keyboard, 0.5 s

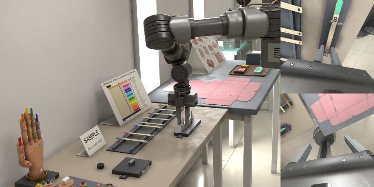R 456 369 2036, 0 100 0, 61 0 79, 110. L 140 615 1692, 0 100 0, 91 0 -41, 21. Camera 665, -2 28 96, 100 6 0

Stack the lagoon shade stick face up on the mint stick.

L> r22 q6
